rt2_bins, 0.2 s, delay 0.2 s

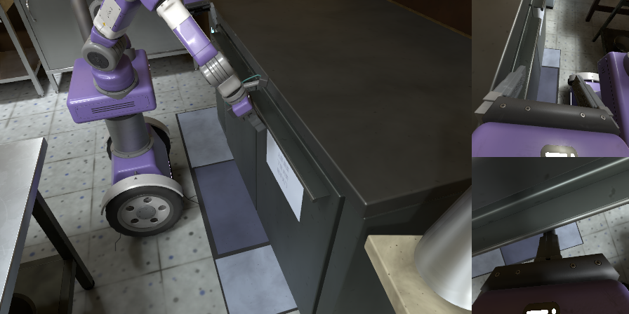R 437 -534 736, 50 -9 -86, -17 -99 0, 0. L 387 10 855, 3 -77 -63, -100 3 -8, 94. Camera 170 -1304 1321, 18 73 -65, 96 -27 -4

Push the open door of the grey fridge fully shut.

0 106 128 128 128 128 128 146 128 128 128 128 128 128 0
